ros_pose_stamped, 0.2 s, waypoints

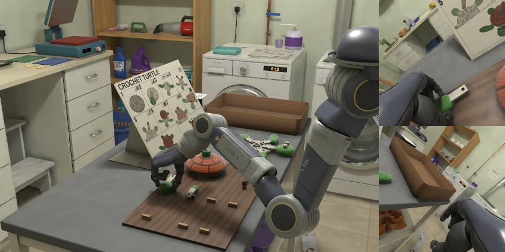R 325 -380 46, 28 -20 -94, 77 -54 34, 27, tips 15 18 124, 15 75 125, 6 44 74, -10 40 66, -21 39 60. L 548 272 26, 8 3 -100, -94 -34 -9, 19, tips 15 -24 124, 15 -71 125, 6 -44 74, -10 -40 66, -21 -39 59. Base. Camera -176 1064 597, 59 -73 -35, -78 -63 0
right_pose: {position: {x: 0.3246, y: -0.3803, z: 0.0461}, orientation: {x: 0.873, y: 0.456, z: 0.078, w: 0.154}}
right_gripper: {position: 0.0266}
right_thumb: {thumb_x: 0.0153, thumb_y: 0.0179, thumb_z: 0.1243}
right_index: {index_x: 0.0152, index_y: 0.0755, index_z: 0.1253}
right_middle: {middle_x: 0.0065, middle_y: 0.0436, middle_z: 0.0737}
right_ring: {ring_x: -0.0098, ring_y: 0.0400, ring_z: 0.0658}
right_little: {little_x: -0.0211, little_y: 0.0389, little_z: 0.0597}
left_pose: {position: {x: 0.5484, y: 0.2716, z: 0.0260}, orientation: {x: -0.817, y: 0.575, z: -0.025, w: 0.035}}
left_gripper: {position: 0.0188}
left_thumb: {thumb_x: 0.0150, thumb_y: -0.0236, thumb_z: 0.1244}
left_index: {index_x: 0.0154, index_y: -0.0709, index_z: 0.1251}
left_middle: {middle_x: 0.0058, middle_y: -0.0439, middle_z: 0.0739}
left_ring: {ring_x: -0.0099, ring_y: -0.0401, ring_z: 0.0660}
left_little: {little_x: -0.0210, little_y: -0.0387, little_z: 0.0593}
base: {forward: 0.0000, left: 0.0000, turn_left: 0.000}

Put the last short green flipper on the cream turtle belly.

right_pose: {position: {x: 0.3246, y: -0.3802, z: 0.0462}, orientation: {x: 0.873, y: 0.456, z: 0.078, w: 0.154}}
right_gripper: {position: 0.0268}
right_thumb: {thumb_x: 0.0153, thumb_y: 0.0178, thumb_z: 0.1243}
right_index: {index_x: 0.0152, index_y: 0.0763, index_z: 0.1253}
right_middle: {middle_x: 0.0065, middle_y: 0.0436, middle_z: 0.0738}
right_ring: {ring_x: -0.0099, ring_y: 0.0401, ring_z: 0.0657}
right_little: {little_x: -0.0209, little_y: 0.0388, little_z: 0.0598}
left_pose: {position: {x: 0.5483, y: 0.2718, z: 0.0263}, orientation: {x: -0.817, y: 0.575, z: -0.025, w: 0.035}}
left_gripper: {position: 0.0025}
left_thumb: {thumb_x: 0.0154, thumb_y: -0.0334, thumb_z: 0.1225}
left_index: {index_x: 0.0159, index_y: -0.0614, index_z: 0.1232}
left_middle: {middle_x: 0.0062, middle_y: -0.0439, middle_z: 0.0725}
left_ring: {ring_x: -0.0099, ring_y: -0.0404, ring_z: 0.0640}
left_little: {little_x: -0.0215, little_y: -0.0386, little_z: 0.0590}
